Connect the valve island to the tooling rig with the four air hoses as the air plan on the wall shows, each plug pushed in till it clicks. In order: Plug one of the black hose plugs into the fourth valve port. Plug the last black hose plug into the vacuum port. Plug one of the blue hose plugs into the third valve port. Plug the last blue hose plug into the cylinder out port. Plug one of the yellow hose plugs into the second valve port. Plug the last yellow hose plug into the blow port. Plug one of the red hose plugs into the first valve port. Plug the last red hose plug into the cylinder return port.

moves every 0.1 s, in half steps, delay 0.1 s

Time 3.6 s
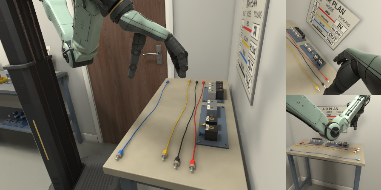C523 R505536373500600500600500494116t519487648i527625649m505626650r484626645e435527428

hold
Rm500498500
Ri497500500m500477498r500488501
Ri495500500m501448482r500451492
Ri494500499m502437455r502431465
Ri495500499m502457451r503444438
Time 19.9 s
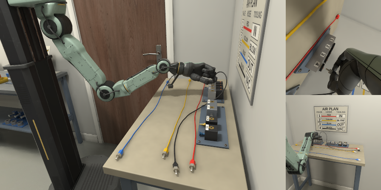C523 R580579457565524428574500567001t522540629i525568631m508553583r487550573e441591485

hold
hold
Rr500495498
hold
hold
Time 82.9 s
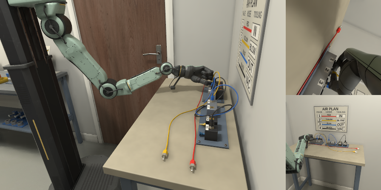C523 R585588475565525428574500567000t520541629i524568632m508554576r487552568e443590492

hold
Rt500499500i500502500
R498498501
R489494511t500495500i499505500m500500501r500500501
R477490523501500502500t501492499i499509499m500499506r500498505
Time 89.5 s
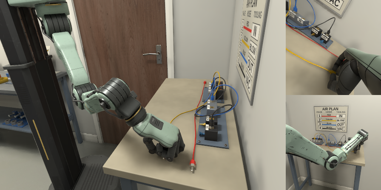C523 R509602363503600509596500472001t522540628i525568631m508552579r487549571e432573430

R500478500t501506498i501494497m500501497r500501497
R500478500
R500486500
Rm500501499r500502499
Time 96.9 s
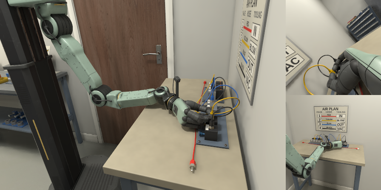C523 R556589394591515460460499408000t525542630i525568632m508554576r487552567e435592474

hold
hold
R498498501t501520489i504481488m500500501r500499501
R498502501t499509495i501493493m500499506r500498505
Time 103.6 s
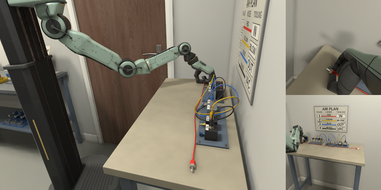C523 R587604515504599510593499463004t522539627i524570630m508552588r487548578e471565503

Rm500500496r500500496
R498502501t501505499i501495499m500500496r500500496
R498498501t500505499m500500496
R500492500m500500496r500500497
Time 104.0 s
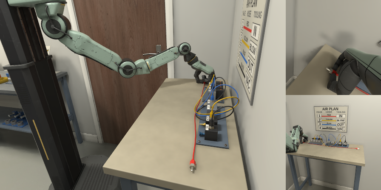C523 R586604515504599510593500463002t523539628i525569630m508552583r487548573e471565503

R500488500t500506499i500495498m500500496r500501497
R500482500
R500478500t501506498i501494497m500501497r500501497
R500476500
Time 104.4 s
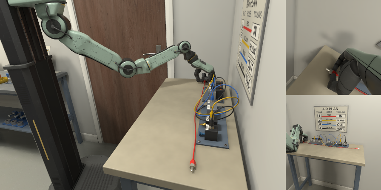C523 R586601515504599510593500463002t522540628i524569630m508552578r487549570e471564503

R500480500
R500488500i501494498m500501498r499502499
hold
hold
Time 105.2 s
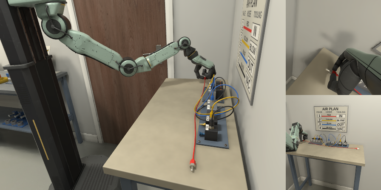C523 R586594514505600503594496466000t522541628i526568630m508554577r486551568e472563504

R496454486470482495500t503520490i503481489m500500499r500500499
R496452484464480496500i502481488
R495454483457478496500
R491460480455476495500
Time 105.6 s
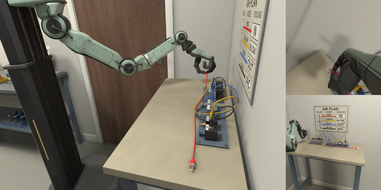C523 R586584509510597477598486484000t522542628i525568631m508554576r486551568e471563507

R490468476455476495500
R488476477455478495500
R486482478455478495500
R485488476453478496500
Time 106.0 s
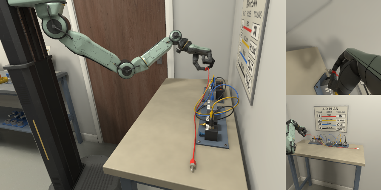C523 R584577503521583448598481508000t522542628i525568631m508554576r486551568e466569508

R486492471454478498500
R487496469457474501500
R490500467458472503500
R496504465458472503500
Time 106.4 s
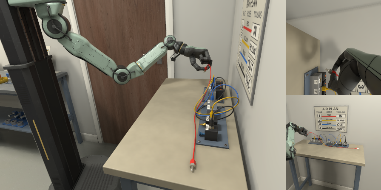C523 R581575495533561428594487533000t522542628i525568631m508554576r486551568e459577506

R502508464461470499500
R509512466464468496500
R516514465467468494500
R519516468475472491500
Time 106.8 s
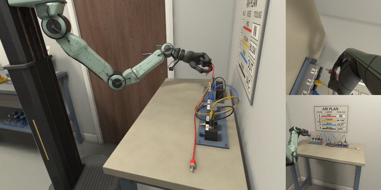C523 R584576487552539424583499556000t522542628i525568631m508554576r486551568e452583500

R520514474480478489500
R516512482485484489500
R512508488490488491500
R506506493496492495500
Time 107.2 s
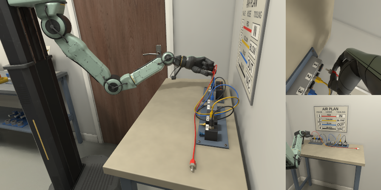C523 R588578483564525428575500567000t522542628i525568631m508554576r486551568e449586496

hold
R500500500499500498500
hold
hold
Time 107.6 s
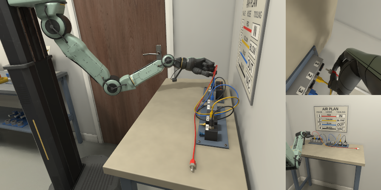C523 R589579483566524428574500568000t522542628i525568631m508554576r486551568e448586495

R502510499
R504520500
R502520499
R500514500
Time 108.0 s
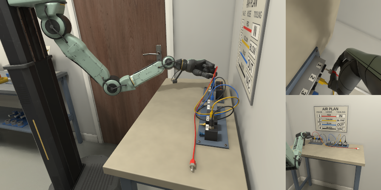C523 R589582483566524428574500567000t522542628i525568631m508554576r486551568e448587495

R500510500
R500508500
R500508500
R498508501
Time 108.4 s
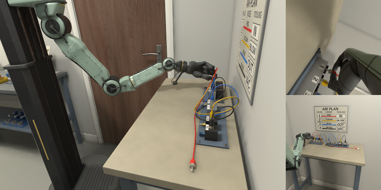C523 R589584483566524428574500568000t522542628i525568631m508554576r486551568e447587495

R498506501
R498506501
R498508501
R498510501
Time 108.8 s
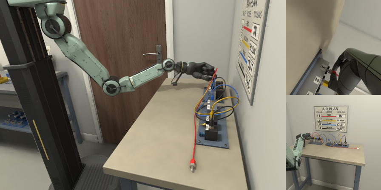C523 R589585483566524428574500568000t522542628i524568631m508554576r486551568e447587495

hold
R498508501501500502500
hold
Rt505519490i505480486
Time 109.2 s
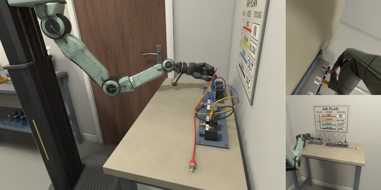C523 R589585483566524429574500568000t521542628i524568631m508554576r486551568e447587495

hold
hold
R496512502
R494516502503500501500
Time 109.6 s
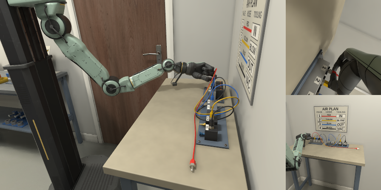C523 R589585483566524429574500568000t522542628i524568631m508554576r486551568e446587495

R497518503504500500500
R499522503
R498524501503502501500
R498528501
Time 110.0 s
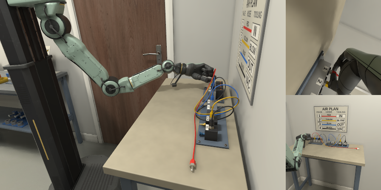C523 R588587483566525429574497567000t522542628i524568631m508554576r486551568e446588495

R501532502
R501528502
R500530500t504519489i504481487
hold
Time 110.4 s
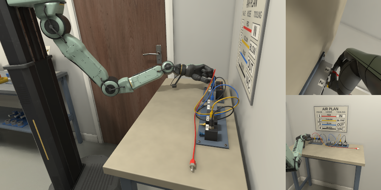C523 R588588483566525429574497567000t520542628i524568631m508554576r486551568e446588495

hold
R501524502499500503500
R501516502
R501508502497500503500
R501500502495498504500
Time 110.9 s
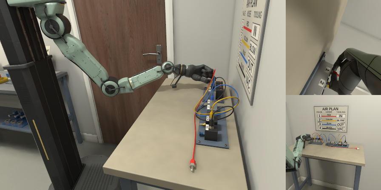C523 R588588483565525429574498567000t519542628i525568631m508554576r486551568e445588495

R501494502
R500494500498500501500
R500494500
hold
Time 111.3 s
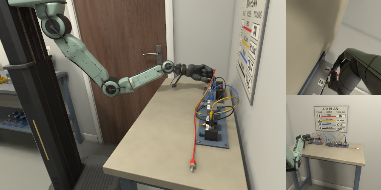C523 R588588483566524429574500568000t521542628i525568631m508554576r486551568e446588495

hold
R501498502t502510495i502490494
R499500503t499500500i500499500
R498502501t500499500i500501500
R500502500
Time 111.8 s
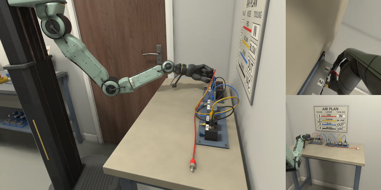C523 R588588483566524429574500568001t521541628i526568632m508554576r486551568e445588495

Rt500499500i499501500
R498500501t500499500i499502500
R488494512t500495501i499506500m500500501r500500501
R476490525503502501500t501491500i499510499m500499506r500498505
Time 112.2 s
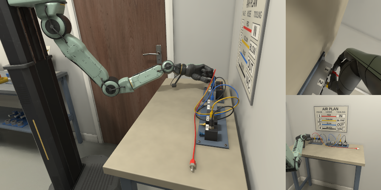C523 R587587485566524429574500568005t521539629i525572631m508554576r486551568e445588496

R462480538507504506500t501492501i499508499m500500507r500499506
R449470543511508511500t501497500m500500507r500499506
R434458524518514512500i499501500m500500507r501499506
R423450493525520513500m500499506r501499505
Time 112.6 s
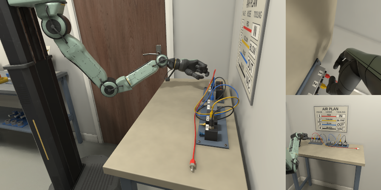C523 R576581492560534428577499563015t522533629i524580631m508553586r486549576e441590499

R422458450526522511500r500499504
R427470416525524507500
R432480396523524503500
R436484390524522501500
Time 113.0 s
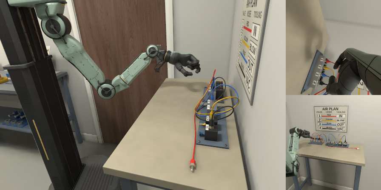C523 R559574476546551428587492549014t522533629i523580631m508552589r486548580e437593494

R437488388524520501500
R440488389523520499500
R443490385523520497500
R445492384524518496500
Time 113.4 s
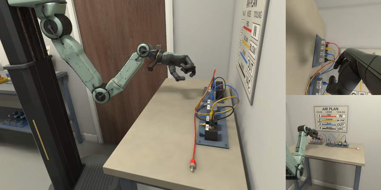C523 R545572452538563432592482535014t522533629i523580631m508552589r486548580e433595485

R446496384525518498500
R448498383526518500500
R452500381529516501500
R456502380531514502500
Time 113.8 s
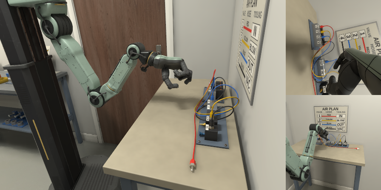C523 R533572427531576443595476519014t522533629i523580631m508552589r486548580e431594473

R457504379532514504500
R459506378532516504500
R464510379532516504500
R466512378532516504500
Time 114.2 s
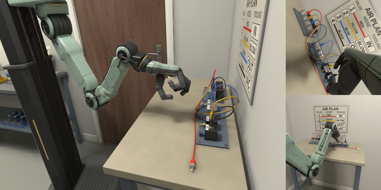C523 R524574400523589461597476502014t522533629i523580631m508552589r486548580e433588456

R467514377531514502500
R469518376531514502500
R475520380529516501500
R482522386529516501500
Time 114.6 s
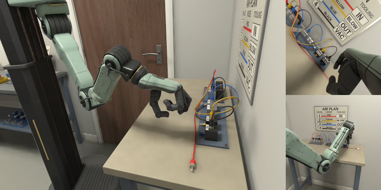C523 R517579374518597482597479485014t522533629i523580631m508552589r486548580e433579438

R490526400525512502500
R498526414519510503500
R504528422516510502500
R514530435514510503500
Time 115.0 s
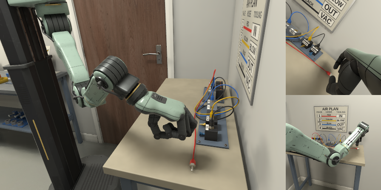C523 R516585354515599499595485474014t522533629i523580631m508552589r486548580e434566424

R521532448509508505500
R529532460507506506500
R530530472505504507500
R528524484500502506500
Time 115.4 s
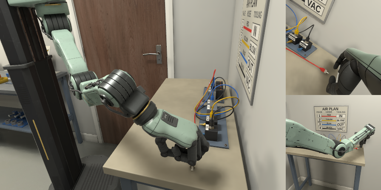C523 R521592344511599507595492469014t522533629i523580631m508552589r486548580e439554416

R517512495497500503500
hold
hold
hold
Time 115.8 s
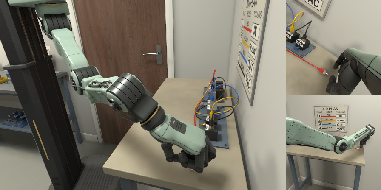C523 R523593343509599506595493469014t522533629i523580631m508552589r486548580e441551416

hold
hold
R503500501
hold
hold
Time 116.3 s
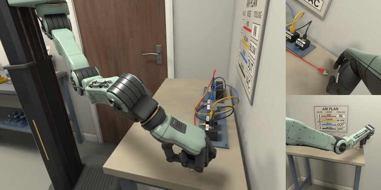C523 R523594344509599506595493469014t522533629i523580631m508552589r486548580e441551416

R503504507501500502500
R509508516
R514512522502498504500
R515514526502498504500
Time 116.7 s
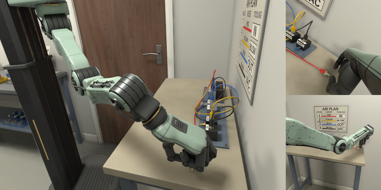C523 R524595346508599507595494469014t522533629i523580631m508552589r486548580e442552417

R515520526502500506500
R514526522503500507500
R510526513
R502526506501500502500
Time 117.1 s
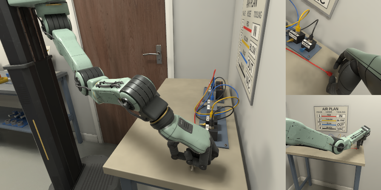C523 R527600351503600508595499470014t522533629i523580631m508552589r486548580e444553419

R498522501
R500514500
R500506500
R500502500
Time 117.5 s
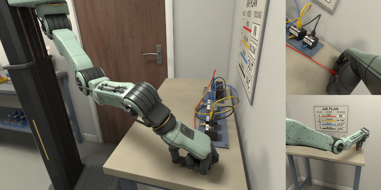C523 R527604351503600509595500469014t522533629i523580631m508552589r486548580e444553420

hold
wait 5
R497504499t500503500i500496500
R497506499t500505500i500495500
Ri500495500
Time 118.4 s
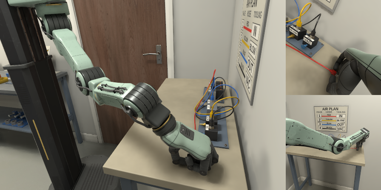C523 R527604351503600509595499469010t522535629i523576630m508552589r486548580e444553420

R500506500i500495500
Ri500495500
Rt500501500i500496500
Rt500502500i500496500
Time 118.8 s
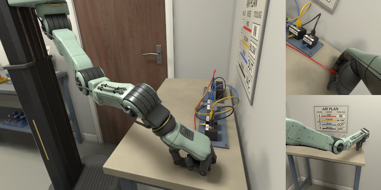C523 R527604351503600509595499469005t522538628i524571630m508552589r486548580e444553419

Rt500498500i500500501
Rt500500499i500499499m500500499r500500499
Rt501503498i501497498m500500496r500500496
Rt501505498i501496498
